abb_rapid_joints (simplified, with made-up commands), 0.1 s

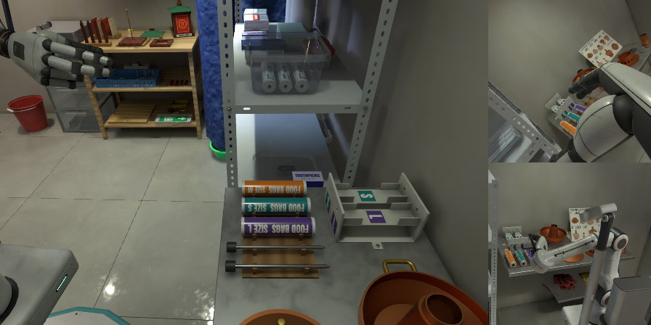R joints -102 -4 107 -119 129 135, 255 441 404, 79 51 -34, 56 -82 5, 136, tips 21 -16 175, 33 148 177, 9 149 178, -15 57 97, -31 54 93. Torso joints 400. Base. Camera 707 -299 653, -10 80 -59, 99 12 -1
MoveAbsJ [-101.8,-4.4,106.9,-118.6,129.1,135.4], v10, fine, tool0;
g_MoveTo 136.3;
Set_thumb [21.4,-15.7,175.2];
Set_index [33.0,148.3,177.0];
Set_middle [8.8,149.1,178.0];
Set_ring [-14.7,57.2,96.6];
Set_little [-30.8,54.1,93.1];
Set_torso [400.4];
Set_base [0.0,0.0,0.0];

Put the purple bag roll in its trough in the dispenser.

Set_thumb [21.2,-15.5,175.3];
Set_index [32.9,148.4,177.0];
Set_ring [-13.7,57.2,93.6];
Set_little [-30.4,54.5,86.3];
